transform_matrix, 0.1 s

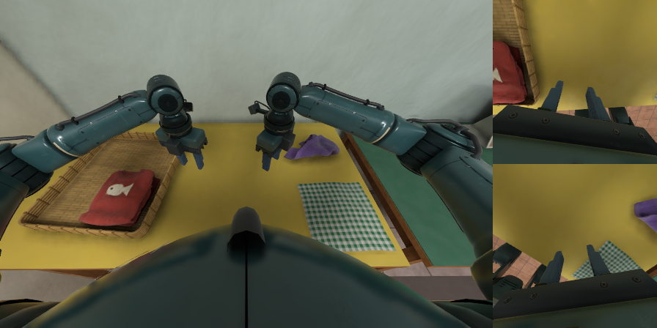R 432 -73 215, 0 1 -100, 80 -60 0, 45. L 427 161 213, 1 0 -100, -29 -96 0, 44. Base. Head 0 50. Camera 106 0 588, 64 0 -77, 0 -100 0
right matrix: 0.600 0.800 0.000 0.432 0.800 -0.600 0.008 -0.073 0.006 -0.005 -1.000 0.215; gripper: 0.045
left matrix: 0.956 -0.293 0.006 0.427 -0.293 -0.956 -0.004 0.161 0.007 0.003 -1.000 0.213; gripper: 0.044
base: 0.000 0.000 0.000
head: 0.000 0.873

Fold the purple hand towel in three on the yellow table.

right matrix: 0.641 0.767 0.027 0.445 0.767 -0.641 0.016 -0.084 0.029 0.011 -1.000 0.212
left matrix: 0.951 -0.310 0.006 0.425 -0.310 -0.951 -0.005 0.161 0.007 0.003 -1.000 0.215
